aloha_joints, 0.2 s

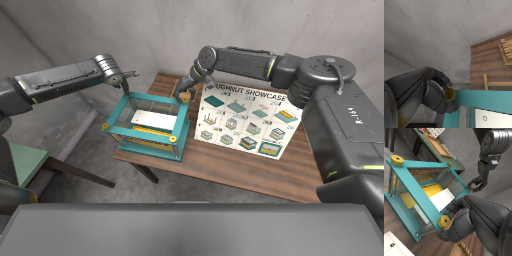R joints 86 18 -100 71 119 -52 -52, 548 29 212, 0 -2 -100, -5 100 -2, 34, tips 13 16 104, 20 62 105, 5 63 105, -8 34 55, -18 34 48. L joints 85 52 -99 95 49 -68 81, 602 293 211, 0 -1 -100, -90 -44 1, 35, tips 13 -16 105, 20 -63 106, 5 -63 105, -8 -34 54, -18 -33 49. Torso joints 796. Base. Head 0 58. Camera 123 0 671, 52 0 -85, 0 -100 0
[1.486, 0.912, -1.724, 1.655, 0.849, -1.183, 1.417, 0.43, 0.013, -0.016, 0.105, 0.020, -0.063, 0.106, 0.005, -0.063, 0.105, -0.008, -0.034, 0.054, -0.018, -0.033, 0.049, 1.508, 0.313, -1.753, 1.245, 2.068, -0.907, -0.901, 0.42, 0.013, 0.016, 0.104, 0.020, 0.062, 0.105, 0.005, 0.063, 0.105, -0.008, 0.034, 0.055, -0.018, 0.034, 0.048, 0.796, 0.000, 0.000, 0.000, 0.000, 1.018]

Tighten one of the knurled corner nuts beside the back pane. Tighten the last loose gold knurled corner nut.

[1.482, 0.872, -1.717, 1.636, 0.835, -1.289, 1.546, 0.43, 0.013, -0.015, 0.105, 0.020, -0.063, 0.106, 0.005, -0.063, 0.105, -0.008, -0.034, 0.055, -0.018, -0.033, 0.050, 1.436, 0.151, -1.631, 0.912, 2.162, -1.307, -1.471, 0.43, 0.013, 0.016, 0.104, 0.020, 0.063, 0.105, 0.005, 0.063, 0.105, -0.008, 0.034, 0.055, -0.017, 0.033, 0.050, 0.797, 0.000, 0.000, 0.000, 0.000, 1.018]
